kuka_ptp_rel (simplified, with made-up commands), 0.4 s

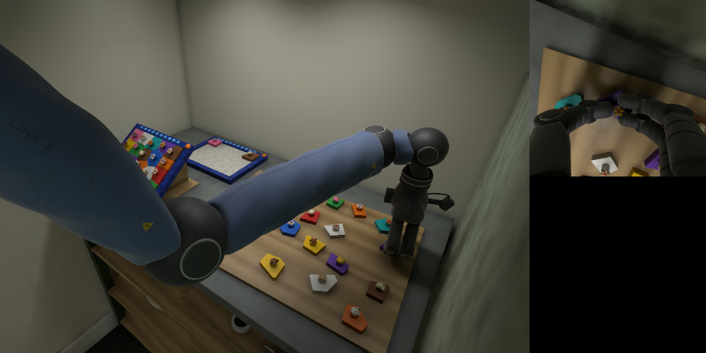R joints 18 25 33 68 57 -102 90, 578 -861 29, 0 -1 -100, -99 10 0, 5, tips 0 -17 158, 15 9 159, -15 12 160. Torso joints 925. Base. Camera -20 -671 563, 82 18 -54, 23 -97 2

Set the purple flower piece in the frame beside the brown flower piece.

PTP_REL {A1 -1.33, A2 1.34, A3 -2.61, A4 3.01, A5 -1.04, A6 -3.94, A7 -0.61}
GRIP(0.0)
SET_thumb({thumb_x 0.0, thumb_y 1.1, thumb_z -0.1})
